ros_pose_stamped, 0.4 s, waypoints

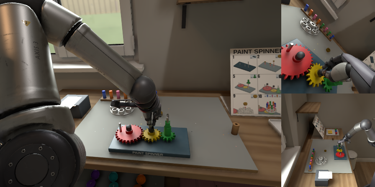R 312 -404 86, 1 -1 -100, 80 -60 1, 0, tips 13 35 103, 20 48 106, 5 48 105, -8 34 55. Base. Camera -146 -245 435, 87 -25 -43, -30 -95 -6
pose: {position: {x: 0.3119, y: -0.4044, z: 0.0865}, orientation: {x: 0.895, y: 0.446, z: 0.001, w: 0.005}}
gripper: {position: 0.0002}
thumb: {thumb_x: 0.0134, thumb_y: 0.0351, thumb_z: 0.1029}
index: {index_x: 0.0198, index_y: 0.0481, index_z: 0.1056}
middle: {middle_x: 0.0050, middle_y: 0.0478, middle_z: 0.1050}
ring: {ring_x: -0.0083, ring_y: 0.0340, ring_z: 0.0553}
base: {forward: 0.0000, left: 0.0000, turn_left: 0.000}

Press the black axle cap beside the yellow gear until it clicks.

pose: {position: {x: 0.3106, y: -0.4038, z: 0.0706}, orientation: {x: 0.895, y: 0.446, z: -0.002, w: 0.001}}
gripper: {position: 0.0101}
thumb: {thumb_x: 0.0114, thumb_y: 0.0249, thumb_z: 0.1063}
index: {index_x: 0.0198, index_y: 0.0480, index_z: 0.1056}
middle: {middle_x: 0.0050, middle_y: 0.0481, middle_z: 0.1054}
ring: {ring_x: -0.0083, ring_y: 0.0342, ring_z: 0.0553}
